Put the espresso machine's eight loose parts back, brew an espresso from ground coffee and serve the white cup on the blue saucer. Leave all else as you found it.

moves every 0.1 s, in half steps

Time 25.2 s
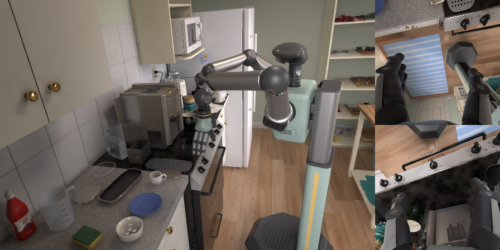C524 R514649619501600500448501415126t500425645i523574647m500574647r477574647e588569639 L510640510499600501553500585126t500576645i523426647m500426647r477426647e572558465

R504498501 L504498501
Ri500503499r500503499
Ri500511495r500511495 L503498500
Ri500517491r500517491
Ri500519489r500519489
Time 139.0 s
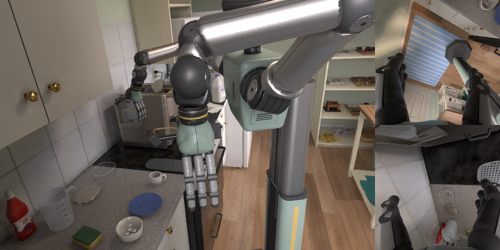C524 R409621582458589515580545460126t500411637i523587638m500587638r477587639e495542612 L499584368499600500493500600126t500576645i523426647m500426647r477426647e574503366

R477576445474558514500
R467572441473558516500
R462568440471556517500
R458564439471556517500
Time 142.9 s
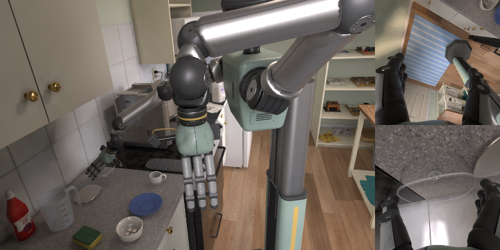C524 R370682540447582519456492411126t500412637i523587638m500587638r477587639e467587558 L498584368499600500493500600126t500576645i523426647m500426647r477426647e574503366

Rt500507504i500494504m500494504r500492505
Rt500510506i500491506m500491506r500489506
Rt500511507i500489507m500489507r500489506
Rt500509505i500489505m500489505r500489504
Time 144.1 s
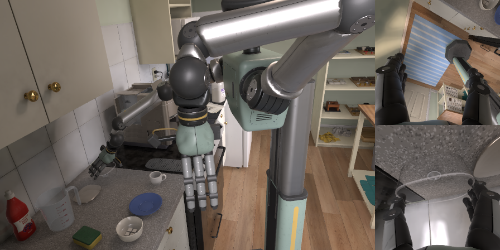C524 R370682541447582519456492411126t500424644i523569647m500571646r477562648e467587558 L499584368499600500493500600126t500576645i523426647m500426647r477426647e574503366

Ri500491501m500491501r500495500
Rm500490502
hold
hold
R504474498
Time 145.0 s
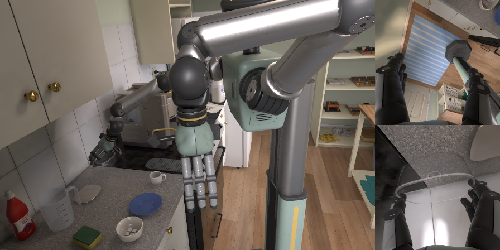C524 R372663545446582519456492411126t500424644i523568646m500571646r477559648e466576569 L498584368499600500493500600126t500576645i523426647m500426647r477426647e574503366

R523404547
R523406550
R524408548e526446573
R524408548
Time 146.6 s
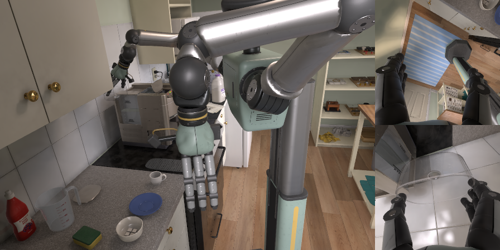C524 R392585594446582518456491411126t500424644i523568646m500571646r477559648e494533608 L499584368499600500493500600126t500576645i523426647m500426647r477426647e574503366

R526418561e545466521
R527420564e542474519
R528424568e539476516
R527430572e535482515
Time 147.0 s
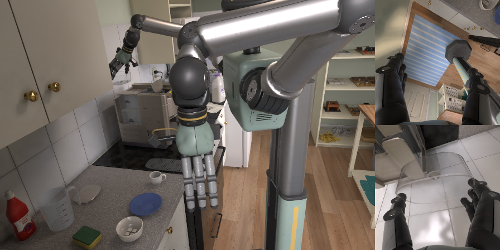C524 R397567610447582518456491411126t500424644i523568646m500571646r477559648e503524611 L498584368499600500493500600126t500576645i523426647m500426647r477426647e574503366

R527436575e532482512
R529448585t500510504i500491502m500489503e528488511
R527462590
R523490595
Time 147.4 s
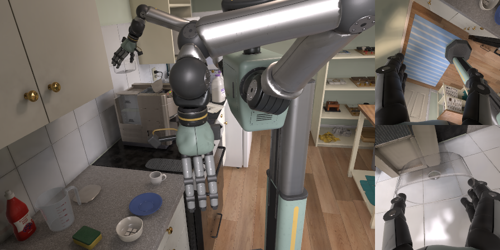C524 R402557629446582518456491411126t500423644i523568646m500571646r477559648e509520613 L499584368499600500493500600126t500576645i523426647m500426647r477426647e574503366

R519518594
R514548587
R509566577
R509574569
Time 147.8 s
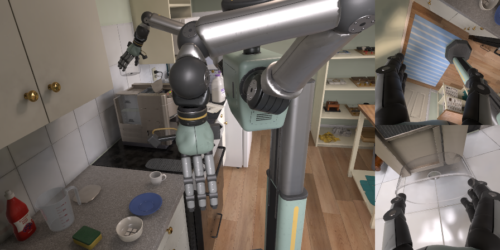C524 R404568649447583518456491411126t500423644i523568646m500571646r477559648e512527618 L498584368499600500493500600126t500576645i523426647m500426647r477426647e574503366

R510576562
R511574547
R509566529
R507558514
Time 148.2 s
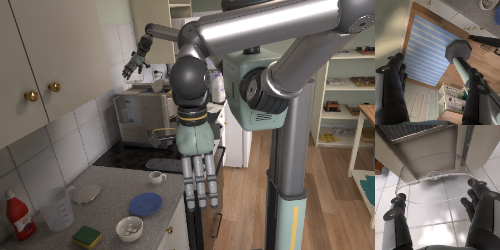C524 R405584659447582519456491411126t500423644i523568646m500571646r477559648e514535622 L499584368499600500493500600126t500576645i523426647m500426647r477426647e574503366

R506548502
R505526497
R505508494
hold
hold
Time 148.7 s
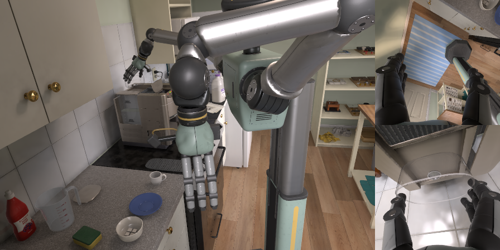C524 R405588660446582519456492411126t500423644i523568646m500571646r477559648e515539624 L498584368499600500493500600126t500576645i523426647m500426647r477426647e574503366

R506510490501500499500
R508522485504498498500
R506528487
R505526491
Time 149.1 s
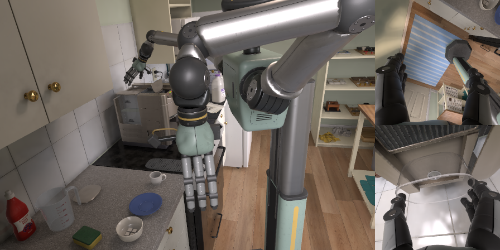C524 R405591659447582520457494410126t500423644i523568646m500571646r477559648e516540624 L498584368499600500493500600126t500576645i523426647m500426647r477426647e574503366

R505516494
R505506494
hold
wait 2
R505500494
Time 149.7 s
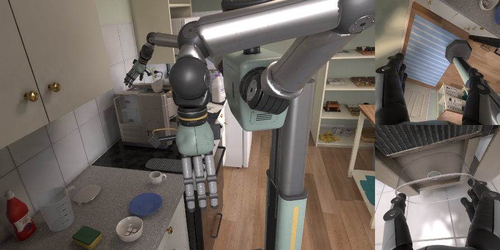C524 R405594659447582520457494410126t500423644i523568646m500571646r477559648e516541625 L498584368499600500493500600126t500576645i523426647m500426647r477426647e574503366

R507502493
hold
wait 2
R504502493
R504506493
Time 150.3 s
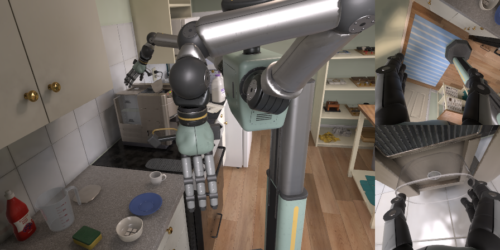C524 R405594659447582520457494410126t500423644i523568646m500571646r477559648e516542625 L498584368499600500493500600126t500576645i523426647m500426647r477426647e574503366

R505510494
R505512497
R504512496
R505512494
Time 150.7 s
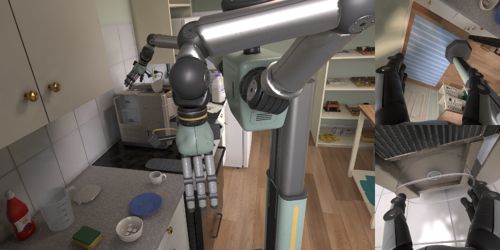C524 R405597659447582520457494410126t500423644i523568646m500571646r477559648e516543625 L498584368499600500493500600126t500576645i523426647m500426647r477426647e574503366

R505512494
R505512494499500501500
R505512494
R507512495e490516499
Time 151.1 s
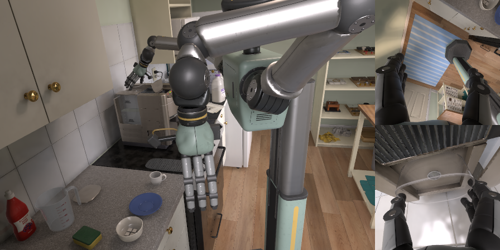C524 R405599658446582520457493410126t500423644i523568646m500571646r477559648e517544626 L498584368499600500493500600126t500576645i523426647m500426647r477426647e574503366

R507498495500500500500t500509504m500489503e490502496 L504502496
hold
L503502497
hold
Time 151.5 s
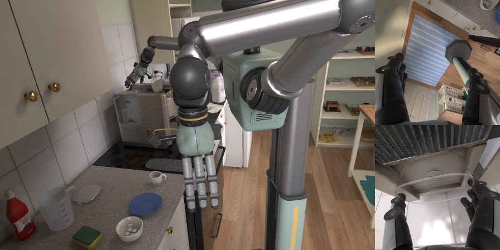C524 R405599659446582520457493410126t500422644i523568646m500570646r477559648e517544626 L499584368499600500493500600126t500576645i523426647m500426647r477426647e574503366

hold
hold
Rt500508503i500495502m500493502
Rt500502501i500498501m500498501
Rt500499500i500501500m500501500
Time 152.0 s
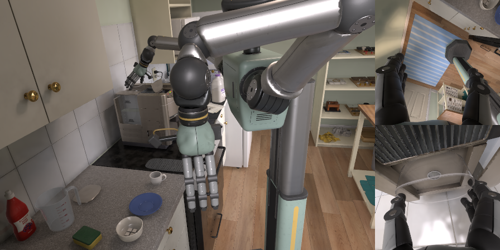C524 R405599659446582520457493410126t500422644i523568646m500571646r477559648e517544626 L499584368499600500493500600126t500576645i523426647m500426647r477426647e574503366

Rt500499499r500501500
Rt500499499i500501500r500502500
Ri500501500m500501500r500502500
Rt500496498i500503500m500503500r500504500
Rt500494497i500508499m500507498r500510500
Rt500492495i500512496m500509496r500518495
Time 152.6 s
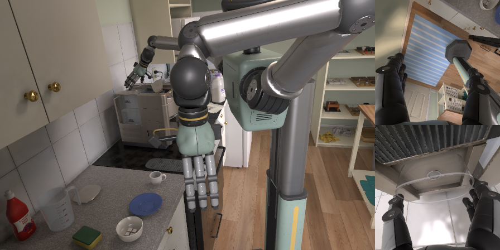C524 R405599659446582520457493410126t500418642i523574646m500575645r477565648e517544626 L499584368499600500493500600126t500576645i523426647m500426647r477426647e574503366

Rt500495496i500508496r500516494
Rt500498498m500504498
Rt500501500
Rt500502502
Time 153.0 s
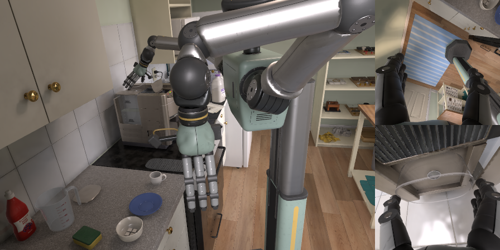C524 R405599659446582520457493410126t500414639i523581642m500582642r477580643e517544626 L499584368499600500493500600126t500576645i523426647m500426647r477426647e574503366

Rt500502502
hold
Rr500501500
R507496493t500501500
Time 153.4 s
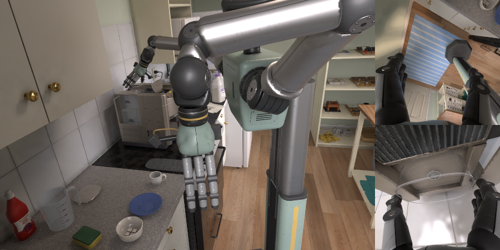C524 R405599659446582520457493410126t500416640i523582642m500582642r477582642e517544626 L499584368499600500493500600126t500576645i523426647m500426647r477426647e574503366

R518472489
R532448485
R537440482
R536444484
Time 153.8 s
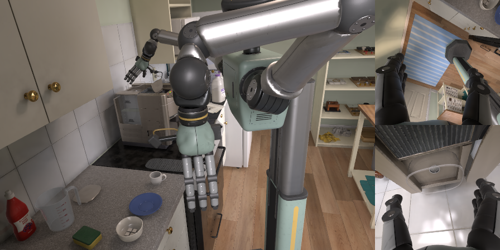C524 R411588657446582520457493410126t500417640i523582642m500582642r477582642e521543627 L499584368499600500493500600126t500576645i523426647m500426647r477426647e574503366

R522466487
hold
hold
hold
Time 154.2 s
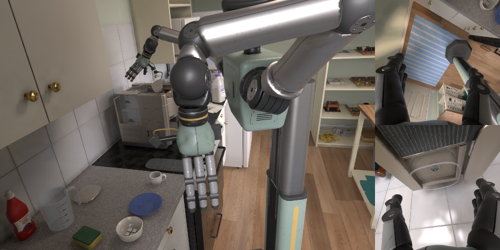C524 R412585656446582520457493410126t500416640i523582642m500582642r477582642e522542627 L499584368499600500493500600126t500576645i523426647m500426647r477426647e574503366

hold
hold
hold
hold
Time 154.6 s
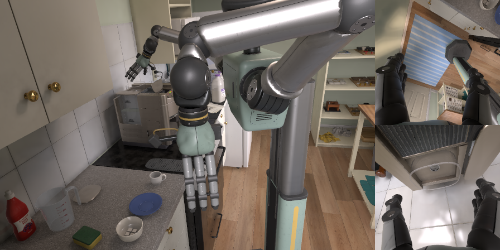C524 R412585656446582520457493410126t500416640i523582642m500582642r477582642e522542627 L499584368499600500493500600126t500576645i523426647m500426647r477426647e574503366

R505500494
hold
hold
hold
Ri500502500m500499500r500501499
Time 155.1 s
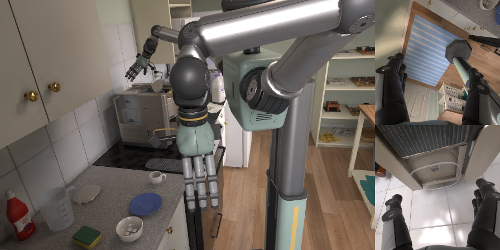C524 R412585656446582520457493410126t500416640i523582642m500582642r477582642e522542627 L499584368499600500493500600126t500576645i523426647m500426647r477426647e574503366

Rt500503502i500506497m500497502r500507496
Rt500505503i500513493m500495503r500514492
Rt500507504i500517489m500493504r500517489
Rr500513491
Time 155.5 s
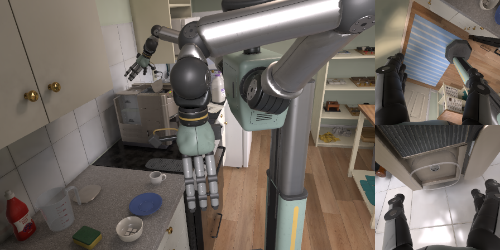C524 R413585656446582520457493410126t500420643i523594635m500578645r477595635e522542627 L499584368499600500493500600126t500576645i523426647m500426647r477426647e574503366

Ri500509494r500508494
hold
hold
R502500486t500501501m500499501
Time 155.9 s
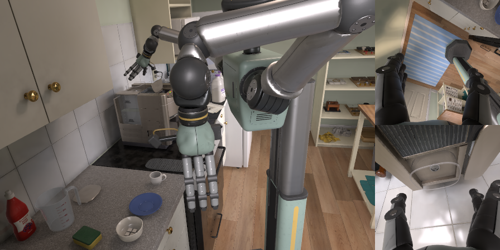C524 R412585656446582520456493410126t500424645i523602630m500574646r477603629e522542627 L499584368499600500493500600126t500576645i523426647m500426647r477426647e574503366

R492492445t500502500
R483484402m500499500
R478484377t500501500
R478488374
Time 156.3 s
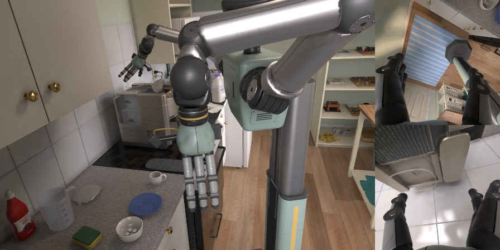C524 R408582636446582520456493410126t500425645i523601630m500573647r477603629e519540625 L499584368499600500493500600126t500576645i523426647m500426647r477426647e574503366

R481494376
R487500376
R492510379494504500500
R495520381489510501500
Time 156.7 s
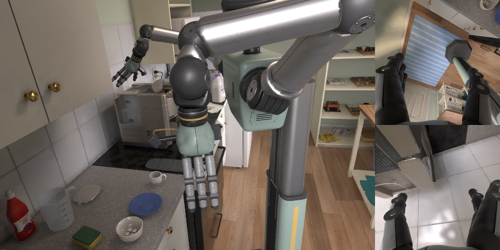C524 R405583610446582520454491412126t500425645i523601630m500573646r477603629e510535620 L499584368499600500493500600126t500576645i523426647m500426647r477426647e574503366

R500534385479518500500e472498483
R506546391470526500500e480506490
R516564400466530499500e486520498
R523578414464532498500e493532507
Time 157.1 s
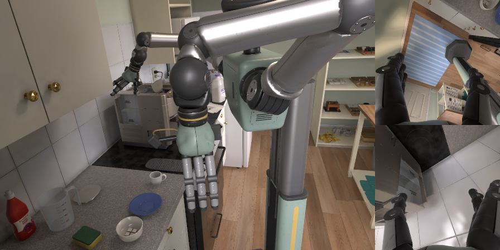C524 R407595587450586512437474426126t500425645i523601630m500573646r477603629e503534616 L499584368499600500493500600126t500576645i523426647m500426647r477426647e574503366

R524592430464534498500e498544514
R522604445466534496500e500550516
R521610458467534495500e505552518
R519612466467534495500e508550518
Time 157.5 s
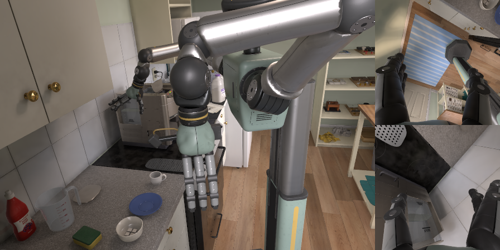C524 R411618576455589503420461454126t500425645i523601630m500573646r477603629e500542616 L499584368499600500493500600126t500576645i523426647m500426647r477426647e575503366

R517616475468534493500
R516616482471532493500
R515618489480524496500
R514614493486514498500
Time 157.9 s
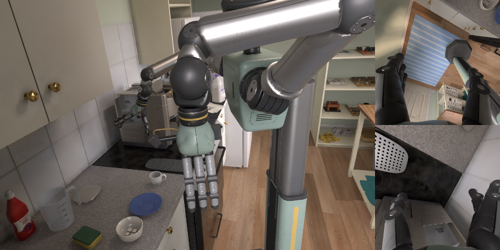C524 R414644573459591496411459479126t500425645i523601630m500573646r477603629e498553617 L499584368499600500493500600126t500576645i523426647m500426647r477426647e575503366

R514602496493506499500e506544508
R510586501e502534504
R507568498e501526501
R507552498
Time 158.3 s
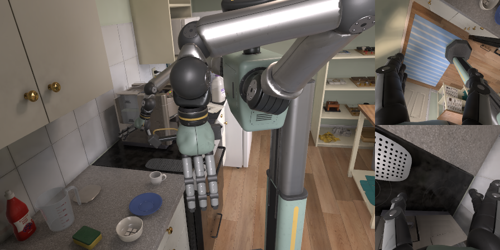C524 R415662573459591495411459481126t500425645i523601630m500573646r477603629e497560616 L499584368499600500493500600126t500576645i523426647m500426647r477426647e575503366

R505526497
R504510498
hold
hold
hold
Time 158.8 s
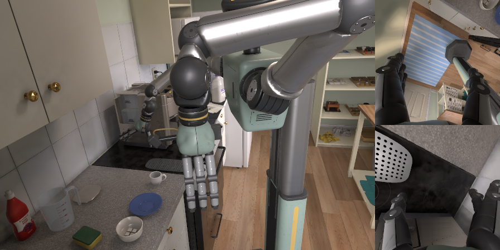C524 R416664573459591494411459481126t500425645i523601630m500573646r477603629e496561616 L499584368499600500493500600126t500576645i523426647m500426647r477426647e575503366

hold
R500500497
hold
hold
R503500497
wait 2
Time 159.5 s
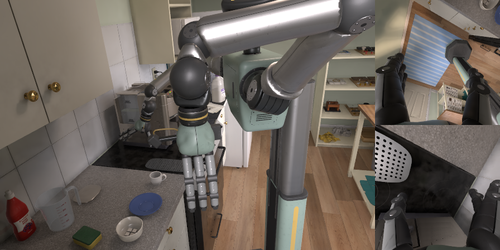C524 R415664573459591494411459481126t500425645i523601630m500573646r477603629e496561616 L499584368499600500493500600126t500576645i523426647m500426647r477426647e575503366

B500501504
B502502516
B504505531
B506507547
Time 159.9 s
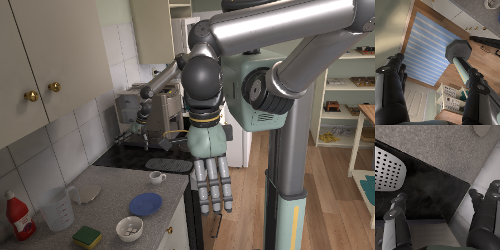C524 R409664562459591491412459475126t500425645i523601630m500573646r477603629e489561611 L506584363499600500487500599126t500576645i523426647m500426647r477426647e579503366

B507509558
B508512568
B508515572
B508512567
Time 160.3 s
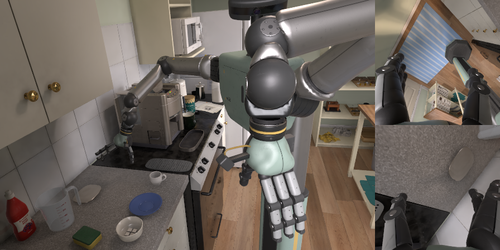C524 R397663522462591484419459458126t500425645i523601630m500573646r477603629e465562588 L532584345499600500467500594126t500576645i523426647m500426647r477426647e599502364

B507509558
B505506548
B503504534
B501501518
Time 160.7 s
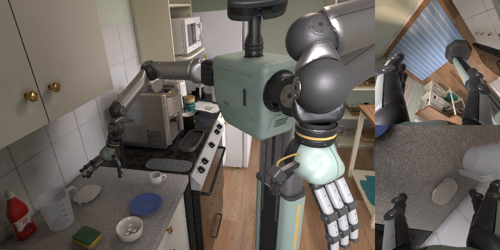C524 R391664498464591479425459449126t500425645i523601630m500573646r477603629e449562567 L546584340499600500456500590126t500576645i523426647m500426647r477426647e615502367

hold
hold
hold
hold
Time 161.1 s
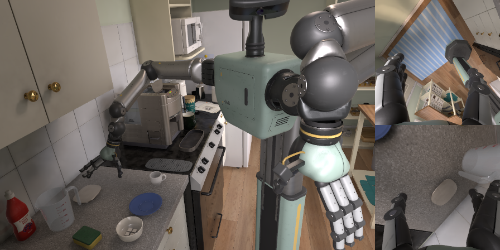C524 R391664497464591479425459448126t500425645i523601630m500573646r477603629e448562566 L548584340499600500455500589126t500576645i523426647m500426647r477426647e616502367

hold
hold
hold
hold
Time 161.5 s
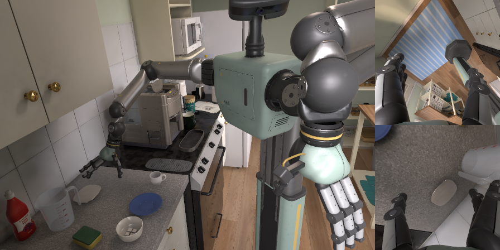C524 R391664496464591479425459448126t500425645i523601630m500573646r477603629e448562566 L548584340499600500455500589126t500576645i523426647m500426647r477426647e616502367

hold
R499504501499504499500 L498504496
R507508528489520488500
R508512555477536477500
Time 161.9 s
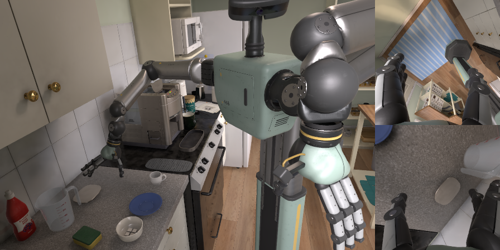C524 R392665501468592477418461458126t500425645i523601630m500573646r477603629e450562569 L548584339499600500455500589126t500576645i523426647m500426647r477426647e616502367

R475516555473546473500
R436516537474546472500
R415518518477546469500
R409520503480546469500
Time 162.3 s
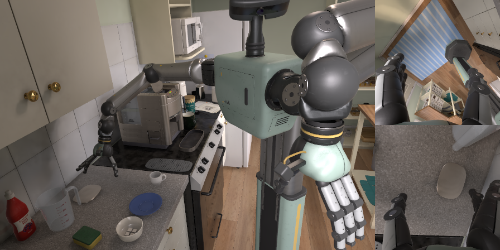C524 R379668508479593469403477497126t500425645i523601630m500573646r477603629e449566568 L548584340499600499455500589126t500576645i523426647m500426647r477426647e616502367

R415520494481542470500
R425520495484538473500
R439516497487534478500
R453512496492526485500
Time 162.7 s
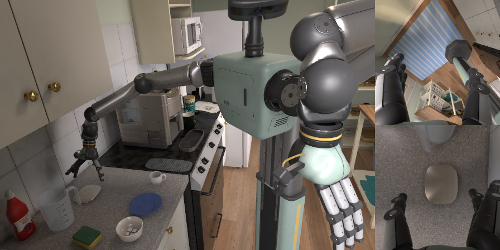C524 R365671507488592463403496523126t500425645i523601630m500573646r477603629e442573548 L548584339499600500455500589126t500576645i523426647m500426647r477426647e616502367

R473508497497514492500 L500502497
hold
hold
R499502499
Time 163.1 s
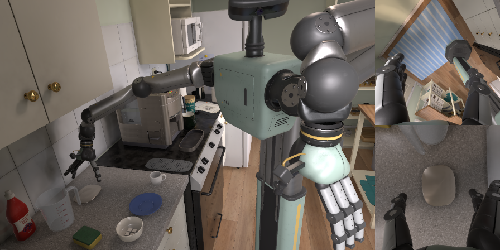C524 R362672507489592462404501529126t500425645i523601630m500573646r477603629e440576541 L548584339499600500455500589126t500576645i523426647m500426647r477426647e616502367

hold
hold
R497504497
R494504498
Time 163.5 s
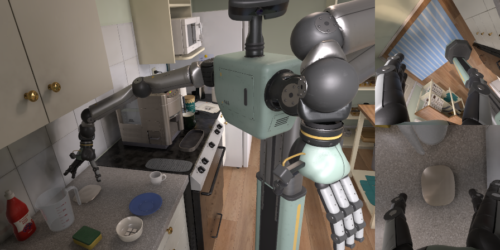C524 R362672507489592463404500529126t500425645i523601630m500573646r477603629e440576541 L548584340499600500455500589126t500576645i523426647m500426647r477426647e616502367

R496504496
hold
hold
R498524493e501510496
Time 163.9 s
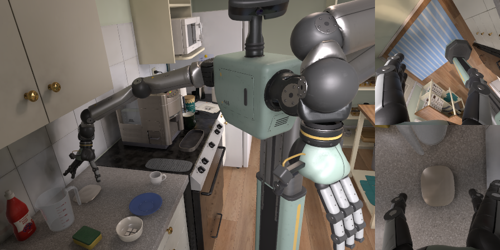C524 R361672507489592462404500529126t500425645i523601630m500573646r477603629e440576540 L548584340499600500455500589126t500576645i523426647m500426647r477426647e616502367

R498544487e500526479
R498550485e501534472
R496542489e505536473
R497538492e506532476
